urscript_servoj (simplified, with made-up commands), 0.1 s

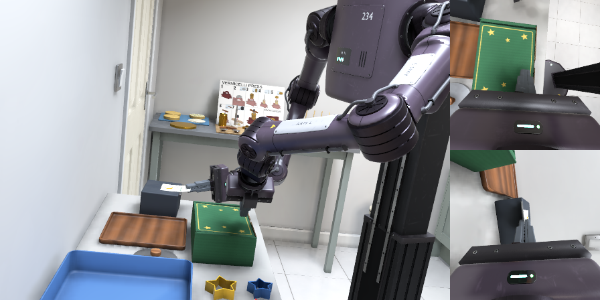R joints -22 44 -45 78 57 16 -31, 380 -359 82, 99 -1 -16, 16 -6 98, 0. L joints 52 25 -92 93 -48 -8 38, 322 -79 118, -19 -54 -82, -96 28 4, 0. Torso joints 925. Base. Camera 816 956 547, -37 -90 -23, -93 35 12
right: servoj([-0.3882, 0.7643, -0.7868, 1.3565, 0.9940, 0.2762, -0.5470])
right: rq_move(254)
left: servoj([0.9016, 0.4438, -1.6058, 1.6302, -0.8373, -0.1339, 0.6686])
left: rq_move(255)
set_torso([0.925])
set_base([0.000, 0.000, 0.0000])

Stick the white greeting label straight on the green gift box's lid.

right: servoj([-0.4201, 0.8189, -0.7811, 1.4470, 1.0008, 0.2350, -0.5626])
left: servoj([0.9353, 0.4280, -1.5970, 1.5893, -0.8494, -0.0956, 0.6622])
set_base([0.000, 0.000, -0.0001])
